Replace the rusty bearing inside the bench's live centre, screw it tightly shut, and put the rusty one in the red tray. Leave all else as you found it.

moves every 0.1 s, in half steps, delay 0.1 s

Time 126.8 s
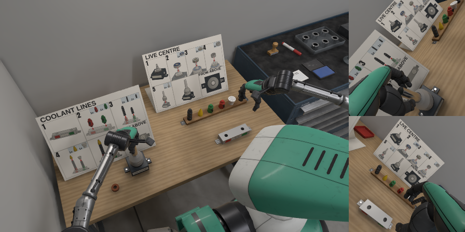C551 R573708436500600500450500587058t514510624i524583625m506583625r490540566l479539559e665677389 L455728396501600499513499401027t515474624i524432626m506432625r490460565l479461559e437675291

L500498502500394502500e505470562
L500498502500390502500
L498498502498386502500
L498498500498384502500
L498500500498386502500e530480608
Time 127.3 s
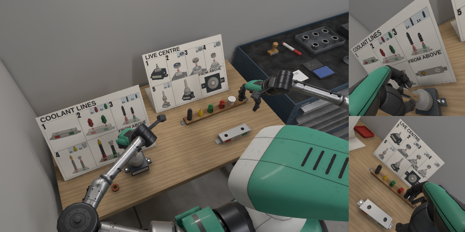C551 R573708436500600500450500587058t514510624i524583625m506583625r490540566l479539559e665678389 L455727397501600501588499452027t515474624i524432626m506432625r490460566l479461559e440669310

L500502500496388503500
L502500500496396501500e541480592
L502502498496410501500e541468572
L500498498498442502500
Le516484520
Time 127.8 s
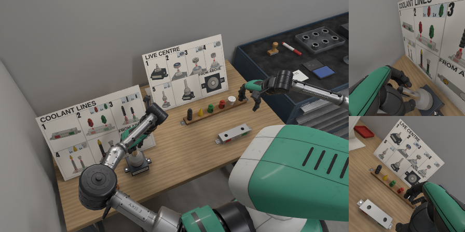C551 R573708436500600500450500587058t514510624i524583625m506583625r490540566l479539559e665677389 L455728396501600501595499531027t515474624i524432626m506432625r490460566l479461559e447665327

L500498498
L498498498498500500500
L500498500
hold
Lt500496500i500506500m500504500
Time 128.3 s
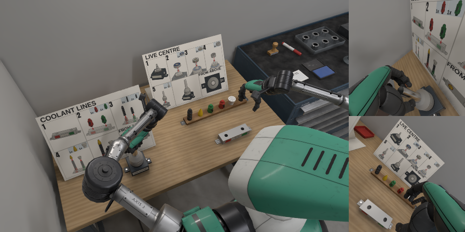C551 R573708436500600500450500587058t514510624i524583625m506583625r490540566l479539559e665678389 L455727396500600500591500541027t515474624i524432626m506432625r490460566l479461559e450662330

L500500500500502500500
L500500500500504500500t500496500i500506500m500504500
L500500498500504500500t500496500i500504500m500504500
L500500498500506500500m500504500
L500500500500508498500t500501500m500499500
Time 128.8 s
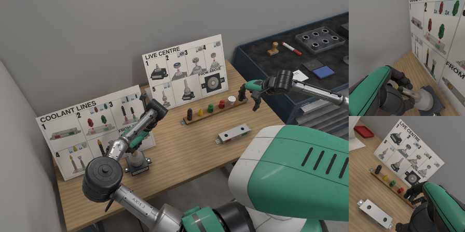C551 R573708436500600500450500587058t514510624i524583625m506583625r490540566l479539559e665678389 L455727396500600500592500539017t515470624i524439626m506437625r490460566l479461559e449662329

L500500500500522498500t501487496i498508497m500505498r500500499l500500499
L500500500500546500500t503473489i497514494m499511494r500500497l500500497
L500498500500574500500t504465484i497518492m499516492l501500497
L500498498502600500500t503466483i497518492r500500497e467500419
L500498498502618498500t503465482i496519492m500516492r500500497l501499498
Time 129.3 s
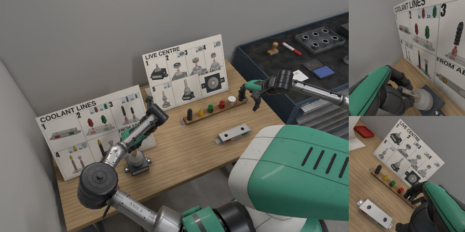C551 R573708436500600500450500587058t514510624i524583625m506583625r490540566l479539559e665678389 L455728397500600499600500501012t516467623i524442625m505439624r490460563l479461557e444663319

L500498498500626498500t503466483i496517493l500500498e465520384
L498498498500624500500t502469485i497517493m501515493r500500497l500500498
L498498498502620500500t501472487i498516494m501514494l500500498
L498498498502614500500t500475490i497512495m500512495r500499497l500499498
L498498500502604498500t500478492i496510496m500510496l500499498
